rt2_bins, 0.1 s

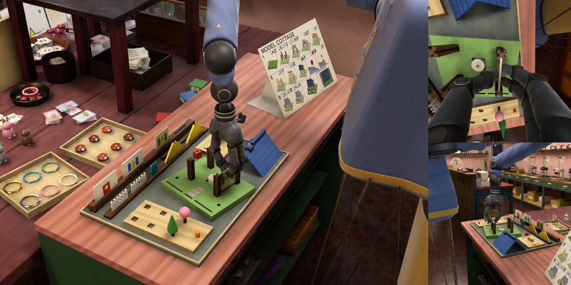R 492 51 110, -6 4 -100, -90 44 7, 0, tips 0 -11 176, 15 10 178, -15 10 178. Camera 95 1303 1107, 27 -78 -57, -94 -33 0

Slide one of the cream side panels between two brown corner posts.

0 128 128 130 128 128 128 251 128 126 128 128 130 128 128 130 128
